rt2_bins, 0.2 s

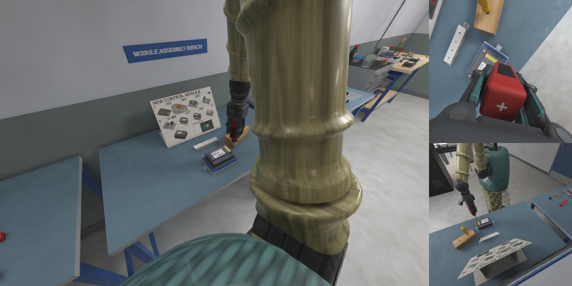R 460 -518 1080, 1 -1 -100, -99 -13 -1, 42. Base. Head -43 42. Camera 111 -57 1513, 54 -51 -67, -68 -73 0

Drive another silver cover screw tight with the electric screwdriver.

0 129 128 122 128 128 128 180 128 128 128 128 128
